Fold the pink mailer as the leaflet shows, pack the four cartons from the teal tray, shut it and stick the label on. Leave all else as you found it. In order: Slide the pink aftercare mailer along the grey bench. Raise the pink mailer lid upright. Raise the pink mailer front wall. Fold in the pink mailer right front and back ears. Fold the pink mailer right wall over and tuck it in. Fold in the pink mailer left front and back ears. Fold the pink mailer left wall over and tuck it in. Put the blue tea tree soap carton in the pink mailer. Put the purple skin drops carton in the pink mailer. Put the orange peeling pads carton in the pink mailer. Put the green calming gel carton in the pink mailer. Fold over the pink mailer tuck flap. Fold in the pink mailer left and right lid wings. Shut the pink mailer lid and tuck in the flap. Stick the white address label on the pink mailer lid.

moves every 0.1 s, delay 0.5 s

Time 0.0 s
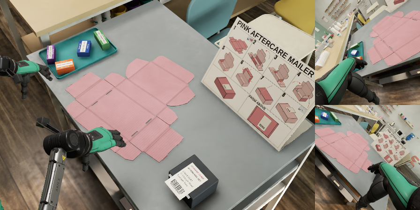C551 R458716381500600500563500577096t515488623i521606624m504606625r487607622l472604602e437670276 L386739465499600500438499422096t515512623i521394624m504394625r487393622l472396602e293723459

hold
R500496499e503504499 L500495500e502503497
R499487499e508508499 L499487499e506504491
R499479499501500499500e511507500 L499480499e507500487
R500478499e512505502 L500478499501500500500e507496485
R500483499500500500500e511504504 L500483500e507497484
R501491501e508505505 L500492501500500500500e507505486
R501499501e505506504 L500500501e506510490
R501502501499500500500e502504502 L500503501
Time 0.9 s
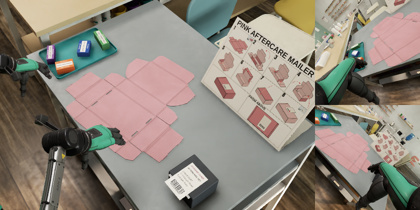C551 R458710381501600501563499578096t515488623i521606624m504606625r487607622l472604602e440673276 L386734465500600499438499422096t515512623i521394624m504394625r487393622l472396602e295724456

Re501501501 L500500501500500500500
L500498500
hold
B502501496
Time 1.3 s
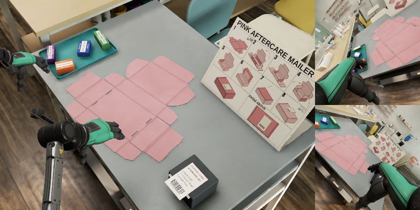C551 R458706380501600500563499577096t515488623i521606624m504606625r487607622l472604602e443675277 L386729465500600500437500422096t515512623i521394624m504394625r487393622l472396602e298725450

B508504485
B518508468
B526512454
B531514445
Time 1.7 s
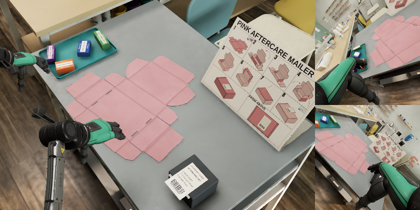C551 R458706380501600500563500578096t515488623i521606624m504606625r487607622l472604602e443675278 L386729465500600500437499422096t515512623i521394624m504394625r487393622l472396602e298725450

B532514443
B529513448
B522510460
B514506476
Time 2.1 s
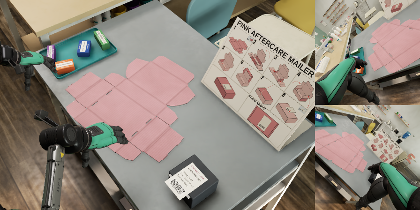C551 R463706376501600500570499572096t515488623i521606624m504606625r487607622l472604602e439675276 L398729467500600500431500428096t515512623i521394624m504394625r487393622l472396602e310725460

hold
hold
hold
R499499500
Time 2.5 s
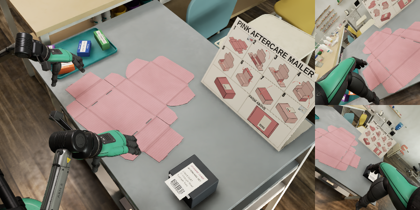C551 R470706371500600499579500561096t515488623i521606624m504606625r487607622l472604602e432675274 L419730469499600500422499438096t515512623i521394624m504394625r487393622l472396602e327725473

hold
hold
hold
hold
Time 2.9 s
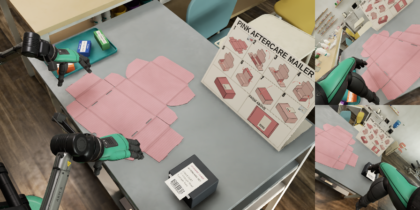C551 R471706369501600500581500559096t515488623i521606624m504606625r487607622l472604602e430675273 L422729468500600500420500440096t515512623i521394624m504394625r487393622l472396602e334725476

Rm500499500
Ri498500500m500488501r500494501l500499500
Ri496500500m500457488r500467498l502482507
Ri495500500m501443464r502439474l505451500
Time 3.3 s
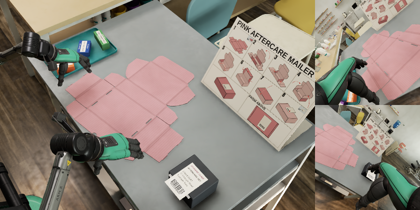C551 R471706369501600500581500559096t515488623i521606624m504606625r487607622l472604602e430675273 L423730469500600500420499440096t515512623i521394624m504394625r487393622l472396602e333725476

Rm502459455r502447453l507439474
Ri498500500m502483467r504473453l505458452
Rm501496487l503486463
Rm500498493r500499492l500500482
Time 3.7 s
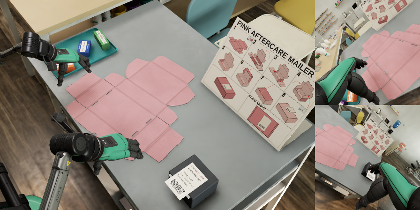C551 R471706369501600500581500559093t515488623i519605624m504586624r487594623l472599605e430675273 L422729469500600500420500440096t515512623i521394624m504394625r487393622l472396602e333725476

Rr500500498l500501496
Rm500500497r500500498l500501497
R504500500501501500500r500500498
R511500499503502501500r500500498
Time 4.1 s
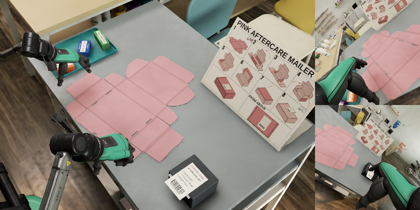C551 R471706369501600500581500559072t515488623i515605624m506544579r490540571l478538565e430675273 L422729469500600500420500440096t515512623i521394624m504394625r487393622l472396602e333725476

R520501498505503501500r500500498l501500500e506518502
R527503499506504502500e507525504
R533508500507504503500e510529507
R537514502507504503500e512534512
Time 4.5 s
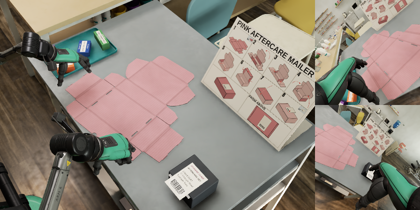C551 R471706369501600500581500559072t515488623i515606624m506544574r490540568l478539560e430675273 L422729469500600500420500440096t515512623i521394624m504394625r487393622l472396602e333725476

R539521508506503504500e515537518
R538527516505502504500e518537526
R535533525503501504500e520536534
R530538535500499504500e521532542
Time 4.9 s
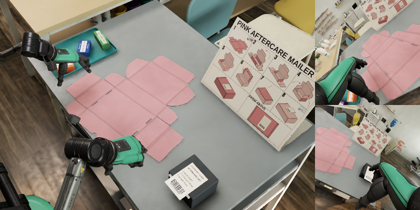C551 R480707369498600507583498555072t515488623i515606624m506544574r490540567l479539560e432682274 L422729469500600500420500440096t515512623i521394624m504394625r487393622l472396602e333725476

R523539545497496502500e522524549
R515537554495493500500e520519553
R509533559493491498500e518513557
R503526561490490496500e515504559
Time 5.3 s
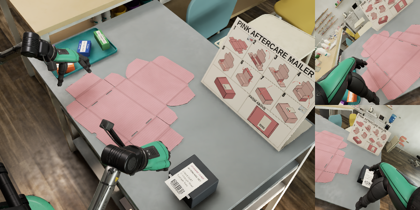C551 R498720375490598516586500552072t515488623i515606624m506544574r490540566l479539560e441701286 L422729469500600500420500440096t515512623i521394624m504394625r487393622l472396602e333725476

R499520559489490493500e511497557
R496512554489490491500e507493553
R495506548489490490500e504490548
R496501540489491490500e502488542
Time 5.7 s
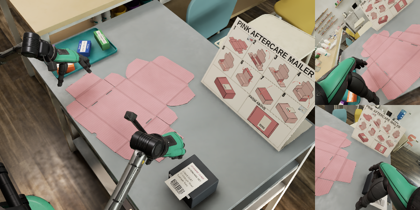C551 R505734394486599509581506558072t515488623i515606624m506544574r490540566l479539560e448709303 L422730469500600500420500440096t515512623i521394624m504394625r487393622l472396602e333725476

R497497532491493490500e500488534
R498495524493495491500e499490525
R498496515495496494500e499492517
R499498507497498497500
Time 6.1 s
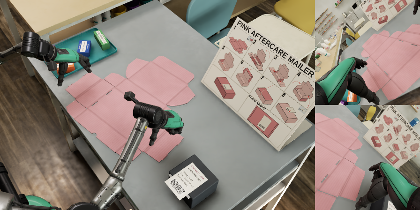C551 R505742417495599491572510569072t515488623i515606624m506544574r490540566l479539560e453708328 L422729469500600500420500440096t515512623i521394624m504394625r487393622l472396602e333725476

R500498503
R500500500500500499500
hold
hold
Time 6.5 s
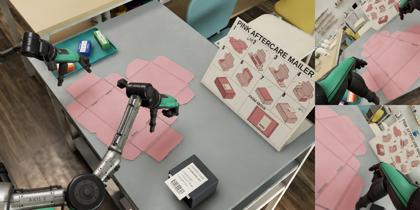C551 R504741430509597478566511574072t515488623i515606624m506544574r490540566l479539560e453703343 L422730469500600500420500440096t515512623i521394624m504394625r487393622l472396602e333725476

R500518500 L506514517502496504500
R500534500 L512528534504493509500
R500528500 L514534540505492511500
R500510500 L514533541505491511500
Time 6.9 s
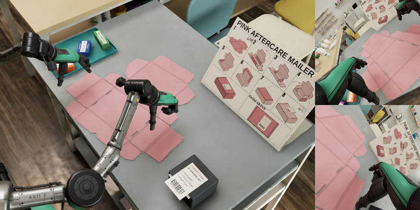C551 R504741431512596476566511575072t515488623i515606624m506544574r490540566l479539560e453702346 L422729469500600500420500440096t515512623i521394624m504394625r487393622l472396602e333725476

L513533541505491510500
R499499500 L512531537505492509500
L507519523504495505500
L503506509502498502500
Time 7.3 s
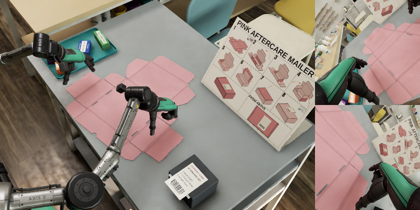C551 R504750431512596476565511575072t515488623i515606624m506544574r490540566l479539560e452706345 L426739480489599504425494434096t515512623i521394624m504394625r487393622l472396602e336724476

L500501501
hold
hold
hold
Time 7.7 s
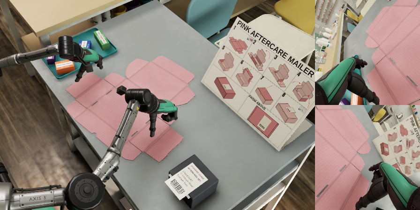C551 R504751431512596476566511575072t515488623i515606624m506544574r490540566l479539560e452707345 L430751495475597507434489426096t515512623i521394624m504394625r487393622l472396602e342723475

R500513499 L500513500
R500526498 L499525499
R499529498 L499528499
R498522499 L499521499
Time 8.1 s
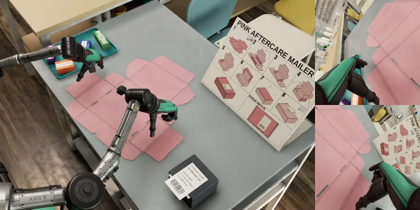C551 R504751431512596476566511575072t515488623i515606624m506544574r490540566l479539560e452707345 L430751495475596508435489425096t515512623i521394624m504394625r487393622l472396602e343722474

R494514498 L498514494
R488508495 L496507489
R482502488500502500500 L492502487500502500500
R477501481500504501500e503503475 L488501488500504500500
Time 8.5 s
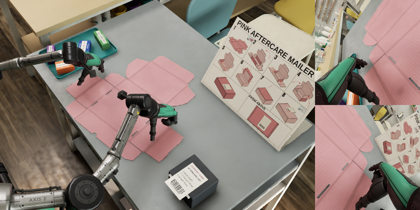C551 R504758430512596476566511575072t515488623i515606624m506544574r490540566l479539560e451709345 L430758495475596508434489425096t515512623i521394624m504394625r487393622l472396602e342724474

R475501478500505501500i501497501e502502473 L486501490500505500500e483501505
R474501478499505501500e501503475 L485501490500505500500e483500506
R474501478499505501500e500503477 L485500490499505500500i501502501
R475501479499505501500i502497502 L486500490499505501500
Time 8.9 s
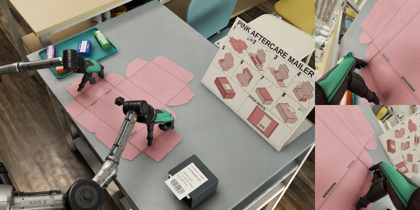C551 R500763428512596476566510574073t515488623i514608623m506544574r490540566l479539560e450713341 L428763492475596509434490426096t515512623i521393624m504393625r487393622l472396602e339728472

R475501479499504501500i502496502 L486500489499505501500
R474501478499504501500i502495502 L486500489499504501500
R474501478499505501500 L486501489500504501500i501502501
R474501479499505501500i502496502 L487501489500505500500
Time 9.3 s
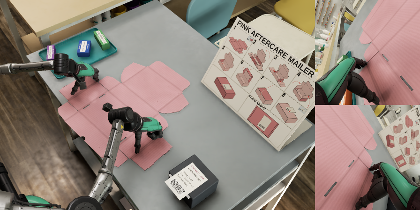C551 R489763419510597476572509569073t515488623i514608623m506544574r490540566l479539560e451714329 L422763487477597511428491431096t515512623i521393624m504393625r487393622l472396602e332728475

R474501479499505501500i501495502 L487501490499505500500
R476501480499504501500 L487500490499505501500
R485501488498503502500 L492500493m500501500
R494501496
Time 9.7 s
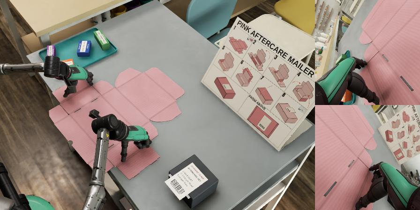C551 R478763410509597476576509564072t515488623i515607623m506544574r490540566l479539560e450715320 L416763483477597512424490436096t515512623i521394624m504393625r487393622l472396602e326729475

R499501499499500501500 Li502502501
Ri501497501
hold
R499499501500500502500t500503501i500496502 L499498502
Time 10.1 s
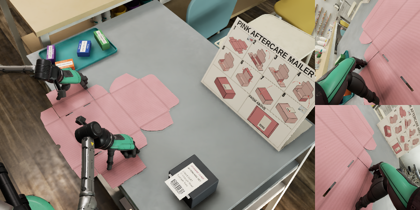C551 R469763402507597476580509559072t515488623i515605624m506544574r490540566l479539560e449716314 L411763479478597514420490441096t515512623i521394624m504393625r487393622l472396602e320729476

R491488505506500506500t500508501i500493501e501494495 L499483509498500500500
R482479509514501510500t500512501i500499500 L502467517495499499500
R475483512523502513500t500512500i500503499 L512469521486496497500i499499500
R469496514528502517500t500510497 L523482522476493496500
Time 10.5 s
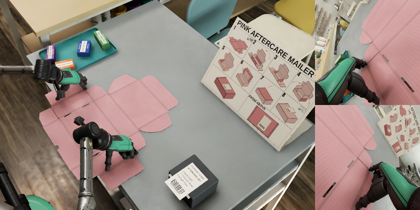C551 R469763402507597475580509559071t515488623i515604624m506544574r490540566l479539560e449716314 L411763479478597513420490441096t515512623i521395624m504394625r487393622l472396602e320729476

R466503515531501519500t500508493 L530490522471492495500i499498499
R466505515532502519500 L531494520470491494500
R466506515531502519500t500502494 L530496520471491494500
R468508515529502517500t500504499i500491502e484508479 L530497520471491494500
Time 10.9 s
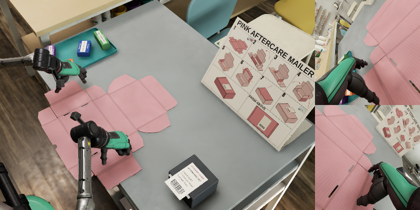C551 R461757406494600495580508560057t515500624i515601625m506544574r490540566l479539560e448714308 L413754485479598503422485440096t515512623i522396625m504394625r487393622l472396602e323726478

R479515509520502511500t501515498i501476503m500500498r500501498l500500498 L530497520471491494500
R491520504510501504500t500501498i500494501m500499500r500500499l500500499 L528498518473491495500
R498515501508500496500i500497496m500500501l500500501 L518499510484494497500
R498508499509500490500i499498488m500500501r500500501l500500501
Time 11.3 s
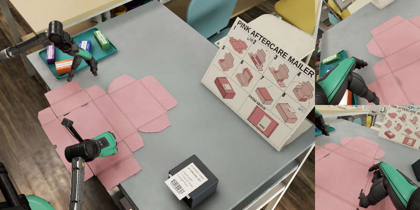C551 R445759415468587538580503560050t515509617i515602624m506544574r490540566l479539560e441717295 L427750492489590458428464441096t515512623i521398625m504394625r487393622l472396602e336724476

R498506498509501487500t500510498i499488499m500500499r500500499l500500499 L500501501500499499500
R498504498510501485500t500519497i501482504m500500497r500500497l501500497
R499503499511500485500t498496500i499504499m500500501r500500501l501500500
R500504499510500486500t495487501i499507489m500500501r500500502
